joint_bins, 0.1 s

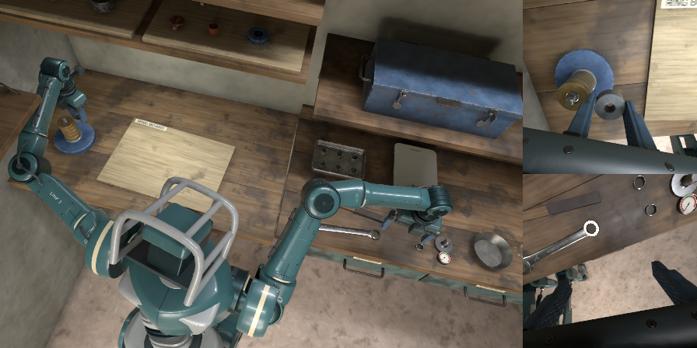R joints 132 3 105 76 46 87 108, 391 -545 1073, 0 0 -100, 0 -100 0, 110. L joints 124 73 -102 66 90 -113 160, 412 580 1044, -1 0 -100, -19 -98 0, 37. Torso joints 306. Base. Camera -185 -211 2096, 50 11 -86, 34 -94 8

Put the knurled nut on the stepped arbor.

128 128 128 128 128 128 128 255 127 127 128 115 124 129 129 63 128 128 128 128
